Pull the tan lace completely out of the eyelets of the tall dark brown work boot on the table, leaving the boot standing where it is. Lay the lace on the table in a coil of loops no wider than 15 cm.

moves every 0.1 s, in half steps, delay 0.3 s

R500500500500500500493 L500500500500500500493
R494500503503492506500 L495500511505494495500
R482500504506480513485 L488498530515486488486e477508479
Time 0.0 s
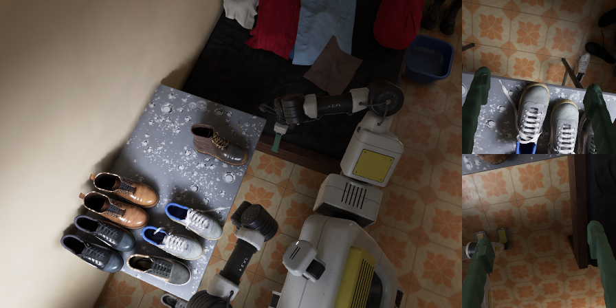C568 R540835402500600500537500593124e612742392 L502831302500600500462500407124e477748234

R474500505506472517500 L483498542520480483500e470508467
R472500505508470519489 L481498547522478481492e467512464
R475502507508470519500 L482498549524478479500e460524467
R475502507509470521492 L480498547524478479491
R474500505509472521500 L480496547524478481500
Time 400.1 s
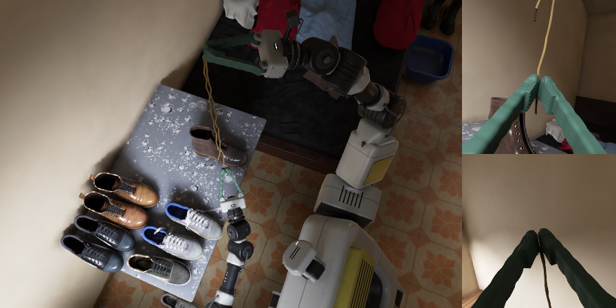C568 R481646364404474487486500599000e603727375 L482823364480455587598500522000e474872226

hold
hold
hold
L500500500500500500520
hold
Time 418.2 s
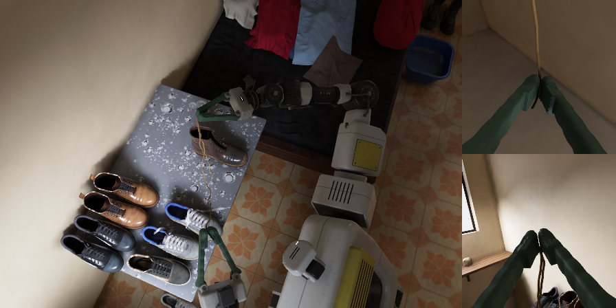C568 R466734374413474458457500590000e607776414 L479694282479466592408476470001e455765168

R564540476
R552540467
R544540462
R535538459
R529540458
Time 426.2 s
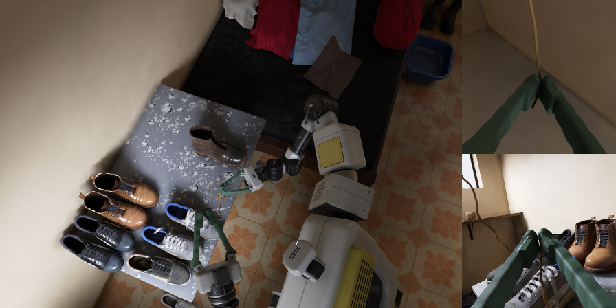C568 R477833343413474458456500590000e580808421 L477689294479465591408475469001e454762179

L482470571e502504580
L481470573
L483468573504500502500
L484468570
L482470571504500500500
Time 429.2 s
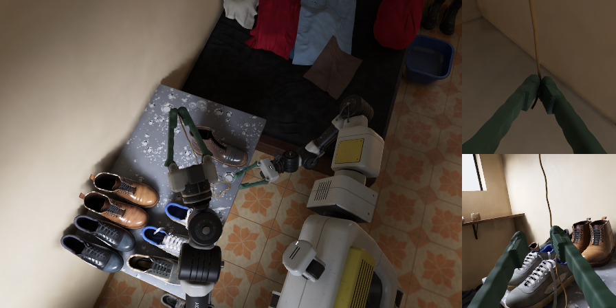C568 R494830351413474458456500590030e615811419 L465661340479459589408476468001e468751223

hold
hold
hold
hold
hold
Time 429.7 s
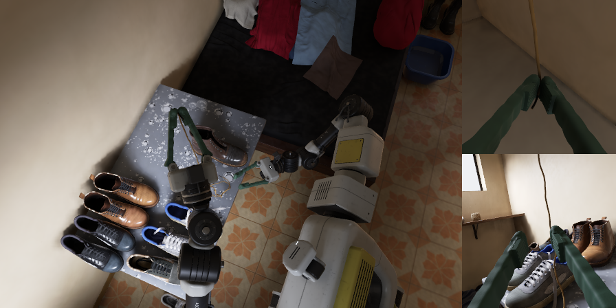C568 R494830351413474458456500590030e615811419 L465662340479459589408476468001e468751223

hold
hold
hold
hold
hold
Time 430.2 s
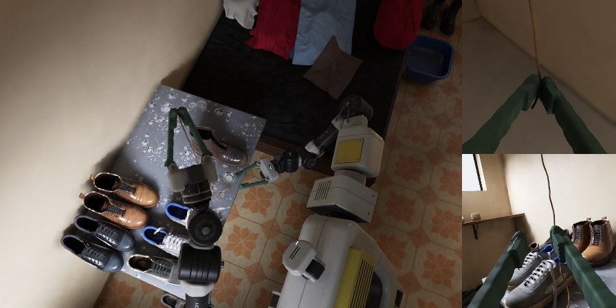C568 R494830351413474458456500590030e615811419 L465662340479459589408476468001e468751223

hold
hold
hold
hold
hold
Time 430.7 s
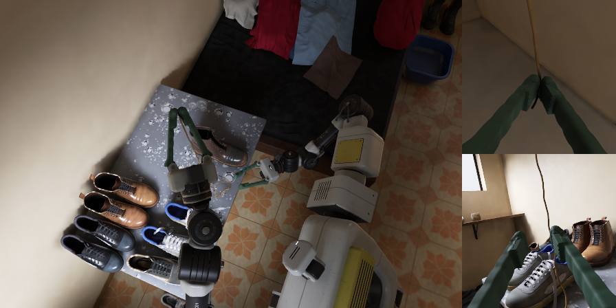C568 R494830351413474458456500590030e615811419 L465662340479459589408476468001e468751223

hold
hold
hold
hold
hold
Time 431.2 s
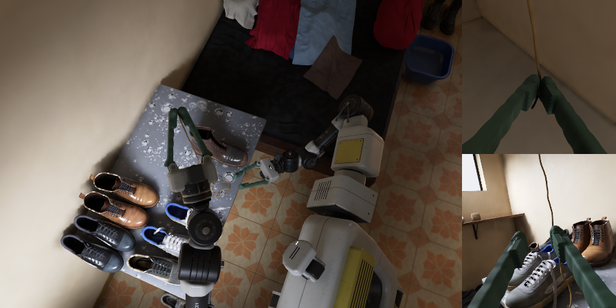C568 R494830351413474458456500590030e615811419 L465662340479459589408476468001e468751223

hold
hold
hold
hold
hold
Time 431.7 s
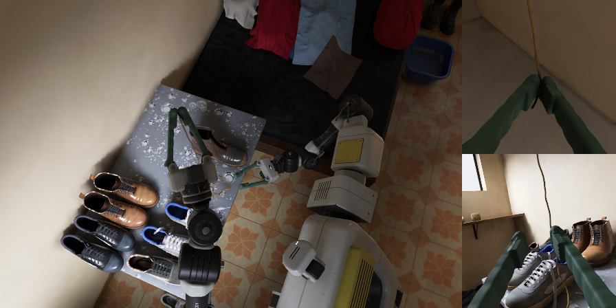C568 R494830351413474458456500590030e615811419 L465662340479459589408476468001e468751223

hold
hold
hold
hold
hold
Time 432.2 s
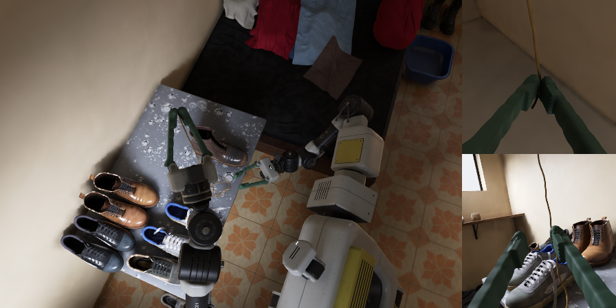C568 R494830351413474458456500590030e615811419 L465662340479459589408476468001e468751223

hold
hold
hold
hold
hold
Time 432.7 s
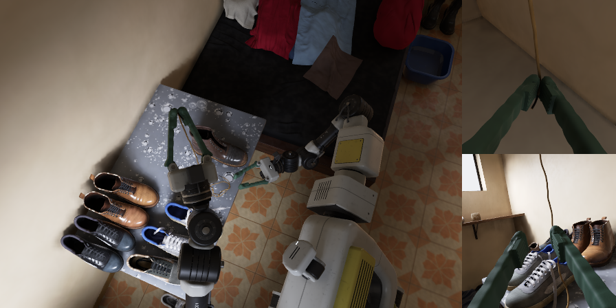C568 R494830351413474458456500590030e615811419 L465662340479459589408476468001e468751223

hold
hold
hold
hold
hold
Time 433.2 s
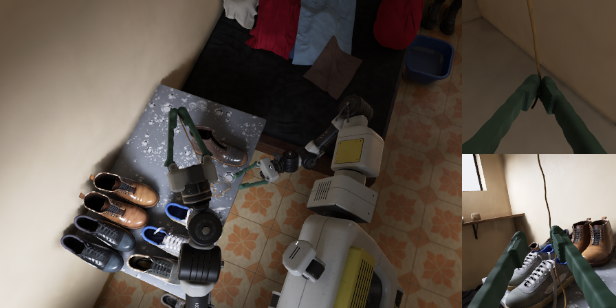C568 R494830351413474458456500590030e615811419 L465662340479459589408476468001e468751223

hold
hold
hold
R498474500
R496444502500498500500
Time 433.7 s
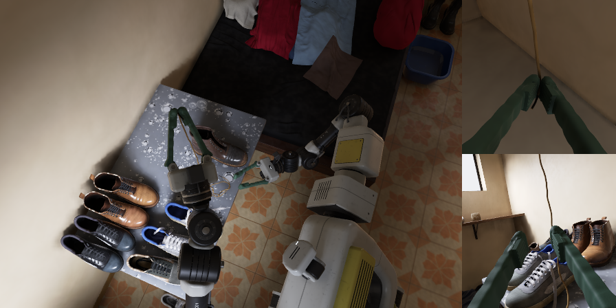C568 R494830351413474458456500590030e615811419 L465662340479459589408476468001e468751223

R496416502498494502500
R496398502498494502500
R494392503500494502500
R493392505500494502500
R493392505498494502500
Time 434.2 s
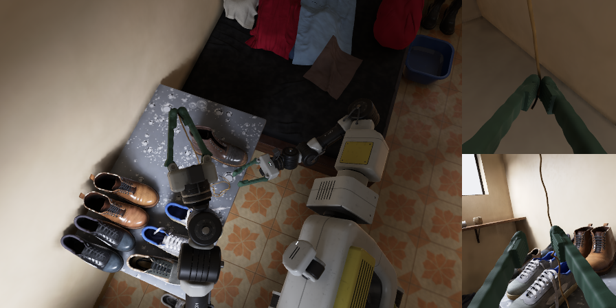C568 R493819351414473456454500589030e625816415 L465661340479459589408476468001e468751223

R495390505498494502500
R495390505498494502500
R494390503498494502500
R492390503498494502500
R494390503498494504500
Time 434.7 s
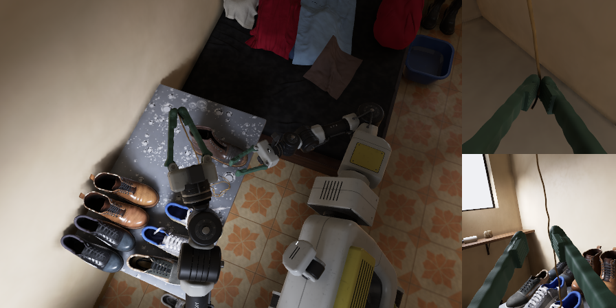C568 R491790352417471452450500586030e628818414 L465662340479459589408476468001e468751223

R494392503498494504500
R494392503498494502500
R492392503498494502500
R492390501496494502500
R488392499497494504500e470436500
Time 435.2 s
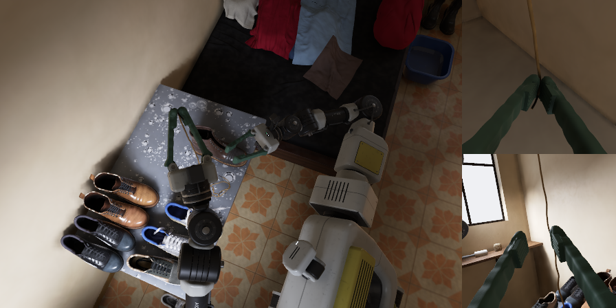C568 R490760353421469447444500583030e621806417 L465662340479459589408476468001e468751223

R484392498498496504500e463434496
R479394494498496504500
R477394493495498505497
R472396489493500507500
R470396488495500509500
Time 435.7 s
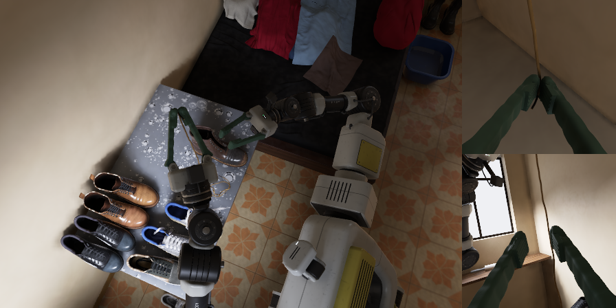C568 R487731353425467443440500580030e613788417 L465661340479459589408476468001e468751223

R466398486495500509500
R462398485493502509500
R460400483493502507500
R462402483493502507500
R468418486495500507500
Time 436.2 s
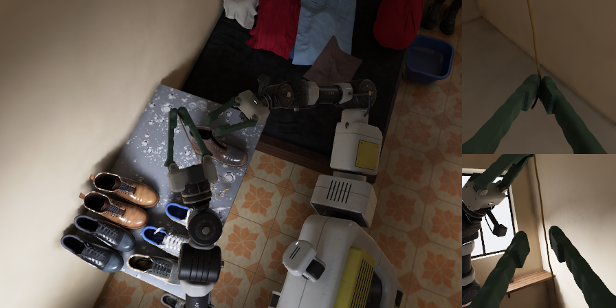C568 R479702350428460443438500578027e601769412 L465662340479459589408476468001e468751223

R476438489495500505500
R487466495496502502500
R496488500498502502500
hold
hold
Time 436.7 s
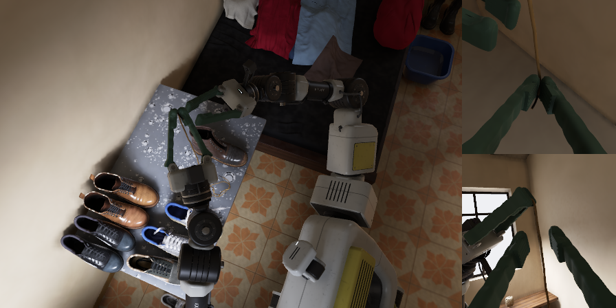C568 R470679346430454445438500578027e589754404 L465662340479459589408476468001e468751223

hold
hold
hold
hold
hold
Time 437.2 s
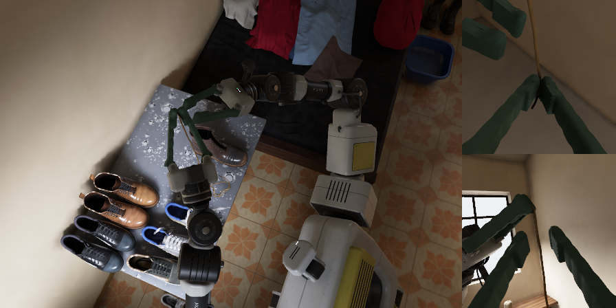C568 R469677346430453446439500579027e588753404 L465662340479459589408476468001e468751223

hold
hold
hold
hold
hold
hold
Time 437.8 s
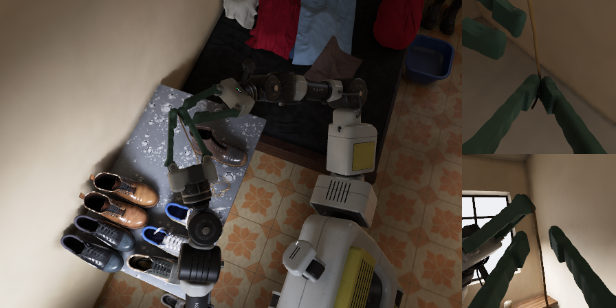C568 R469677346430453446439500579027e588753404 L465662340479459589408476468001e468751223

R493494493500500500494
R486490486
R479486480
R477484479
R480484482
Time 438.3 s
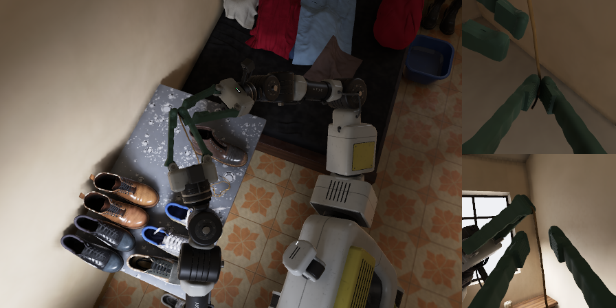C568 R468676345430453446439500579023e587753403 L465662340479459589408476468001e468751223

R486490488
R493494495
hold
hold
R500502500500500500479
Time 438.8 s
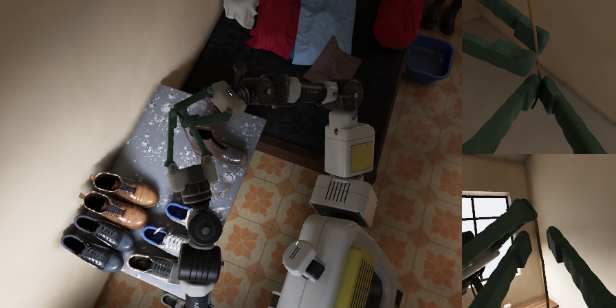C568 R464673340430453446439500579021e582749400 L465662340479459589408476468001e468751223

hold
hold
hold
hold
hold
hold
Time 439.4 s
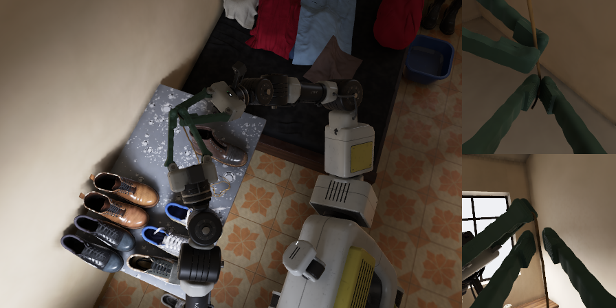C568 R464673340430453446439500579004e582749399 L465662340479459589408476468001e468751223

hold
hold
hold
L500500500500500500523
hold
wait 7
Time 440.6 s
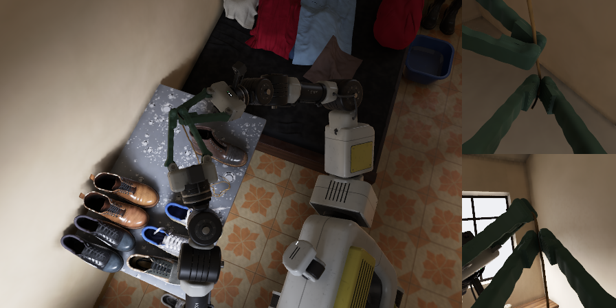C568 R464673340430453446439500579001e582749399 L465662340479459589408476468004e468751223

hold
hold
hold
L503498488500500500503
L508496467500500500503
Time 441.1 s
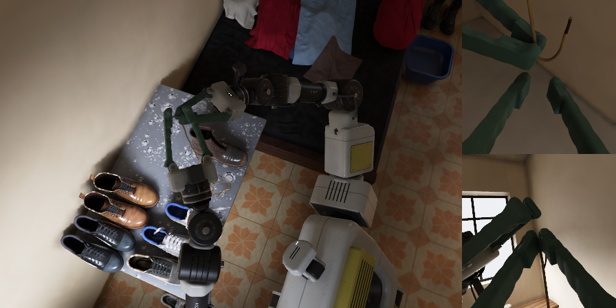C568 R464673340430453446439500579001e582749399 L465662340479459589408476468024e468751223

R494502501 L512496448500500500504
R485508506502500498500 L515498438
R474516515 L513512440494502501500
R465522526503500496500 L512532446488504503500
R460530537505502495500 L511558456479504507505e480508448
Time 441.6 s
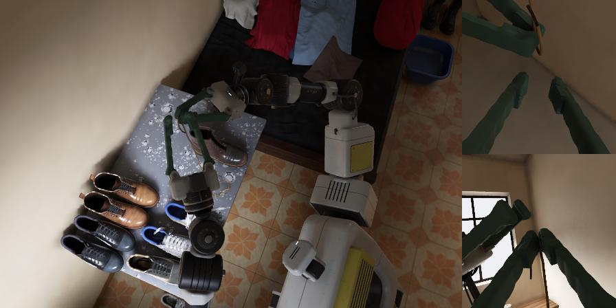C568 R463673341430453446439500579001e582749399 L467661334479459589408476468029e466752219

R458536551505502493500 L508584469471504508500e482508448
R465540563505500493500 L509600479467506510500e484508454
R474542572505500493500 L508606485465506510500
R487542576505502493500 L506606485463506511505
R503540574505502493500 L508606481463506511500
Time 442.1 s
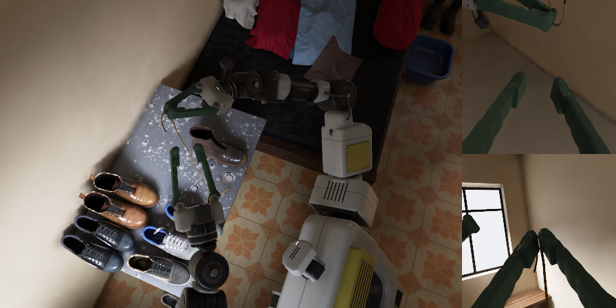C568 R454680349428458445439500579001e577750400 L470673320483471594409469474034e460754207

R519538570505502491500 L509606479465508510500
R530540567505502491500 L508606479465506510500
R541540559505500493500 L506606481465506510505
R552542550505500493500 L508606481463506511500
R561542537507502491500 L510606481463506511500e504490469
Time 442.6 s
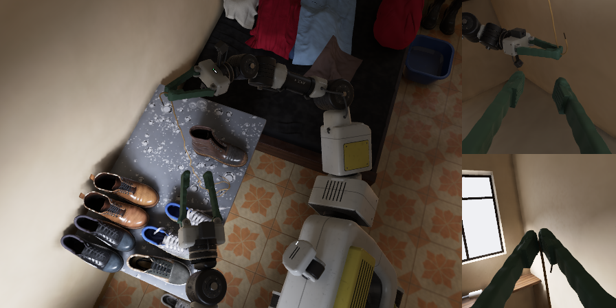C568 R452691368425466444440500580001e579757405 L472702315490500599412454491039e456758198

R569540524507502491500 L509604479465506510500e507486461
R572538509507500491500 L509602477465506510505e510484463
R570540497505500491500 L505606477465506510500e511484472
R569540484505500491500 L506606479465506510500e510486481
R565542470507500491500 L506606479465508510500e512484482
